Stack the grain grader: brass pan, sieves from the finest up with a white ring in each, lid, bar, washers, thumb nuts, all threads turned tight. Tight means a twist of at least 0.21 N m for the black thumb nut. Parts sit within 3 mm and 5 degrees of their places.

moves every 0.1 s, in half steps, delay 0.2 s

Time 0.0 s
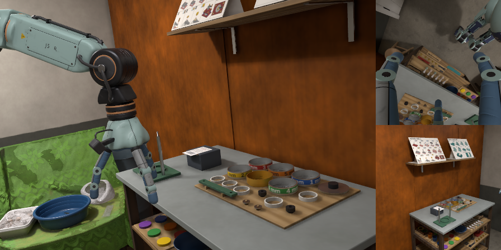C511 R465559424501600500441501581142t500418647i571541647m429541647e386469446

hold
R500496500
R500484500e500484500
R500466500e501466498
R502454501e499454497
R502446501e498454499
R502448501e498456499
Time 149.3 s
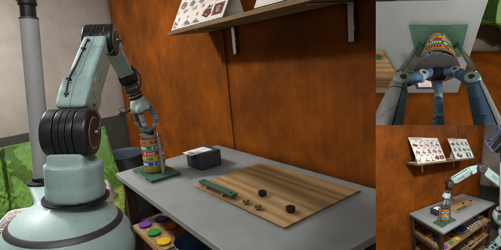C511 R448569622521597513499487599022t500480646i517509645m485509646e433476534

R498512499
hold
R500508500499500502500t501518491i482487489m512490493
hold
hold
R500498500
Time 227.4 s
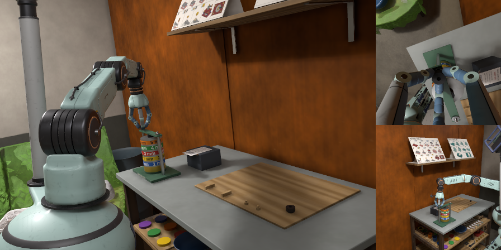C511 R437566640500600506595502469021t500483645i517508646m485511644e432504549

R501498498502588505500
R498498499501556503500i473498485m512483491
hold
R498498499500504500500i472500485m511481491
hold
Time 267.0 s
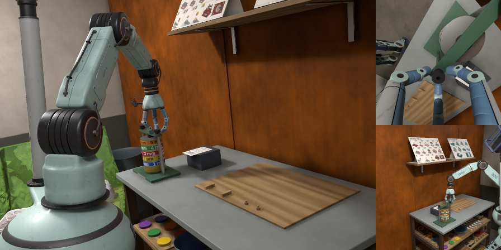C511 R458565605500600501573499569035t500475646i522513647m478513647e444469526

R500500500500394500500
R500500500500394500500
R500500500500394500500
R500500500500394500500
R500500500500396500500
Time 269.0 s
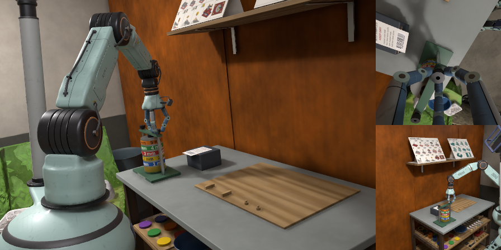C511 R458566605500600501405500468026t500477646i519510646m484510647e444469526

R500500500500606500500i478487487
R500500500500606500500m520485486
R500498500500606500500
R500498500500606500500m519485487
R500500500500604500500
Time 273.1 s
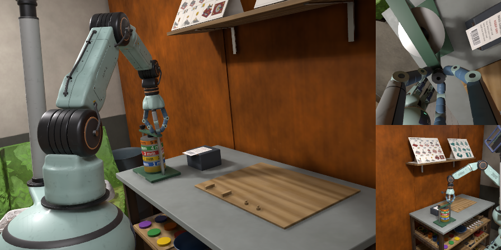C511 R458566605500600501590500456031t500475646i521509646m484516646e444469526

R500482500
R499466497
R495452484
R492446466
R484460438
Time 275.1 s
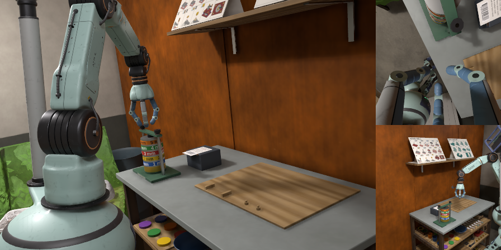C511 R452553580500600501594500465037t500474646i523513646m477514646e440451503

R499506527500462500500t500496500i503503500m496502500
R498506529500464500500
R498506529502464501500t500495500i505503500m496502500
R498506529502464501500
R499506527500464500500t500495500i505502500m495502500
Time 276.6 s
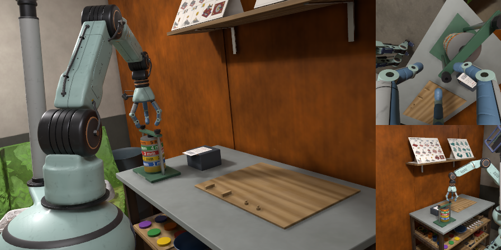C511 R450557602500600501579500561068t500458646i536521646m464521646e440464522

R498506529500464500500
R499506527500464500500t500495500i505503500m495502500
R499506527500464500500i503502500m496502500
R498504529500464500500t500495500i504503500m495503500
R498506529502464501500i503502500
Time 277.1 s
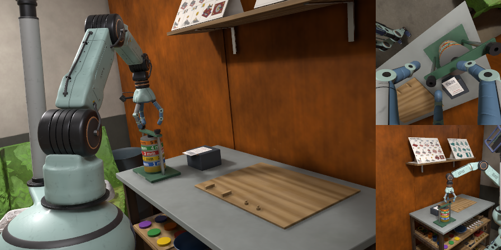C511 R449559610500600501551500586081t500451646i542524646m458524646e440470528

R499508527502464501500t500495500i505502500m496503500
R499512527500464500500t500496500i504502500m496502500
R498518529500464500500t500495500i505502500m496503500
R498528524500468500500t500494500i505503500m495503500
R499538518500474500500
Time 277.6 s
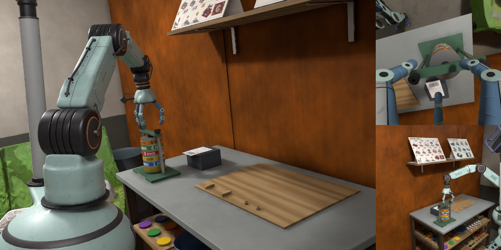C511 R448561618500600501519499598094t500445646i548527646m452528646e439477534

R499540511501486498500t500496500i503502500m496502500
R500536504
R499522502502500501500
hold
hold
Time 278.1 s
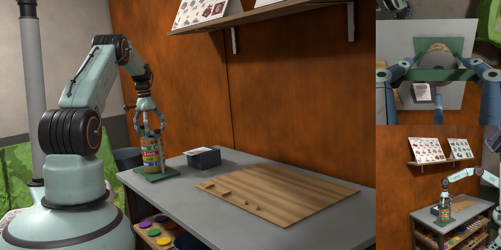C511 R448570622500600501500499600107t500438646i553530647m447531646e439484539

hold
R500510500
R500522500
R501526498
R501524498
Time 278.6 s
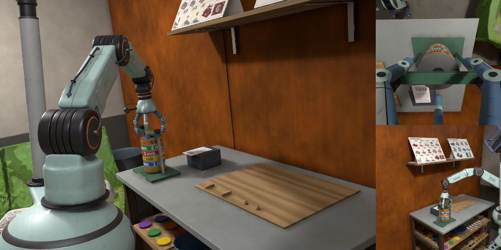C511 R448572622500600501500499600108t500438646i553531647m446531646e439484539

R500522500
R500520500
hold
R500502500
Rt500508500i495497500m505497500
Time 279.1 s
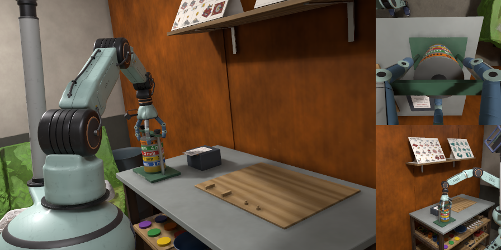C511 R448578622500600501500499600108t500438646i553531647m446531646e439487540

Ri490494500m510494500
Ri491495500
Rt500501500i495497500m501500500
Rt500499500i495498500m505498500
Rt500508500i484491498m516491499
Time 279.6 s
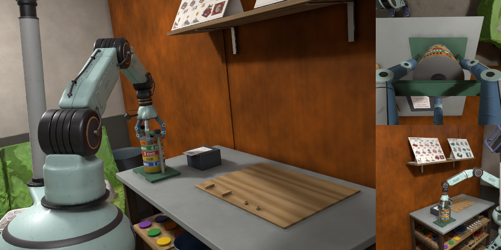C511 R448578622500600501500499600093t500445646i547527647m452527646e440487540

Rt500518499i473485495m528484495
Rt500521498i470483493m531483493
Rt500516499i477488496m523488496
Rt500505500i492496500m508496500
Rt500498500i501501500m498501500
Rt500496500i503502500m497502500
Rt500494500i505503500m495503500
Rt500492500i509506500m493505500
Rt500496500i507505500m495504500
Ri504503500
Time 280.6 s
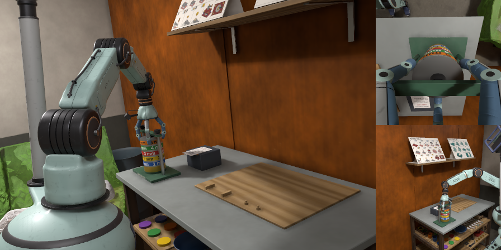C511 R448578622500600501500499600097t500442647i548526647m451527647e440487540

Ri500501500
hold
R500498500
R500482500
R500466500
R500460500
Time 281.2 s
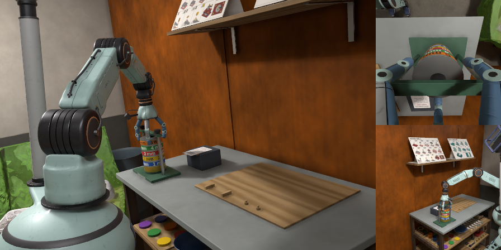C511 R448578622500600501500499600108t500438647i554531647m446531647e440487540

R500466500
R500480500
hold
hold
R500480500
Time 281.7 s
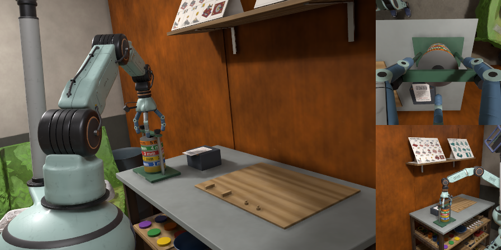C511 R448570622500600501500499600108t500438647i554531647m446531647e439484538

R498458499
R491440495
R479434488
R451446473
R425470458
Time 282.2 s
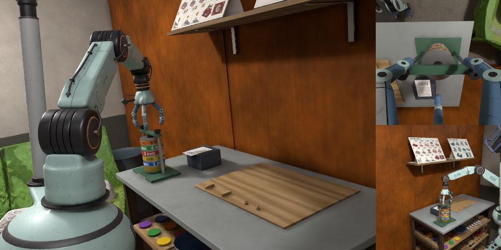C511 R447560621500600501500499600108t500438647i554531647m446531647e439481537

R416482453
R422486456
R441490467
R460494477
R481498489
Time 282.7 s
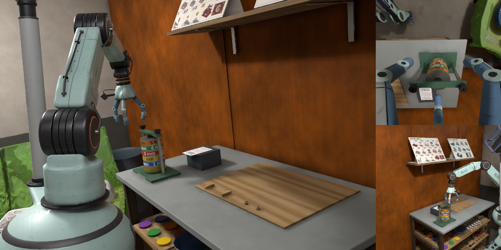C511 R428553610500600501500499600108t500438647i554531647m446531647e431468527

hold
hold
hold
hold
hold
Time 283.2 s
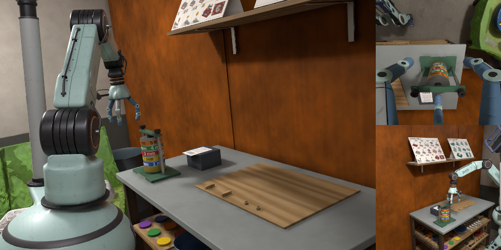C511 R424552608500600501500499600108t500438647i554531647m446531647e429465525

hold
hold
hold
hold
hold
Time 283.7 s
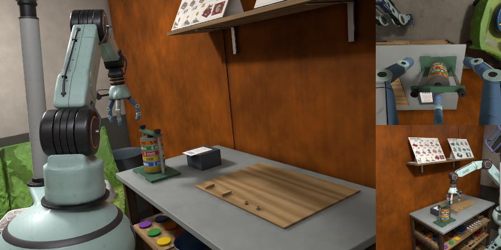C511 R424552608499600501500499600108t500438647i554531647m446531647e429465525

hold
hold
hold
hold
hold
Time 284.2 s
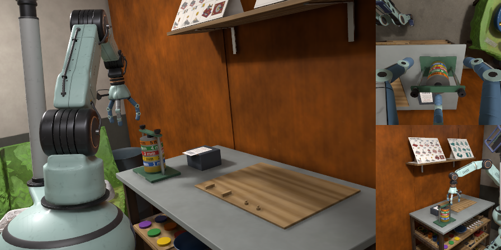C511 R424552608499600501500499600108t500438647i554531647m446531647e429465525

done
